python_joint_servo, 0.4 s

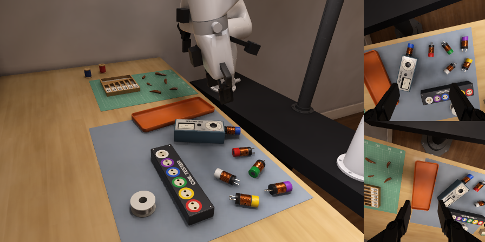R joints 99 -37 -51 124 -28 82 -130, 378 -131 230, 0 -1 -100, -14 99 0, 52. L joints 72 9 -45 102 7 85 -174, 450 101 195, -21 8 -97, 32 95 1, 89. Camera 847 564 475, -45 -72 -53, -85 52 2
right.servo_j([1.724, -0.639, -0.899, 2.172, -0.492, 1.429, -2.268])
right.gripper.move(0.052)
left.servo_j([1.251, 0.155, -0.793, 1.788, 0.130, 1.478, -3.045])
left.gripper.move(0.089)

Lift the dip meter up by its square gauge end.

right.servo_j([1.849, -0.530, -0.976, 2.199, -0.450, 1.293, -2.273])
left.servo_j([0.631, 0.412, -0.047, 1.498, 0.048, 1.594, -3.077])
